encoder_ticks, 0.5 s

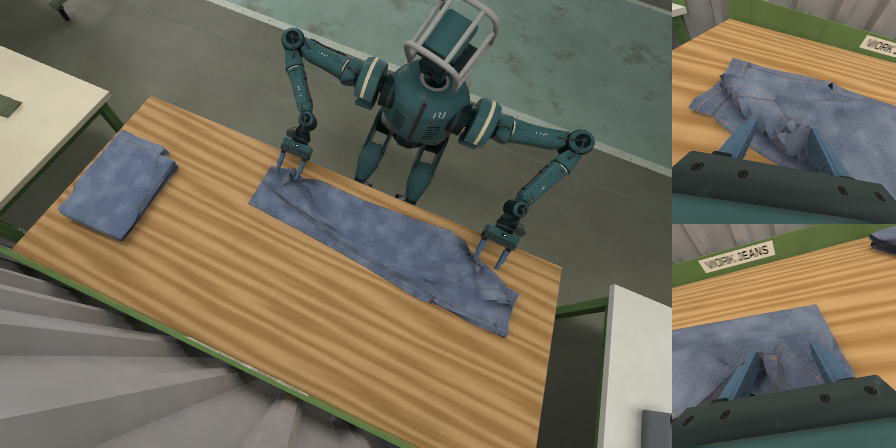R joints 62 101 -85 138 6 -37 86, 434 -372 50, 89 0 -45, 1 -100 1, 70. L joints 55 103 -76 126 20 -21 74, 456 422 55, 88 -6 -47, -6 -100 1, 70. Torso joints 249. Base. Camera 993 -26 1112, -38 -8 -92, -39 92 8
2756,3193,1080,3613,2116,1629,3021,70,2675,3223,1188,3486,2273,1811,2889,70,249,0,0,2048

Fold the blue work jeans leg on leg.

2743,3227,1196,3618,2360,1624,2855,70,2573,3260,1354,3491,2525,1778,2713,70,249,0,0,2048
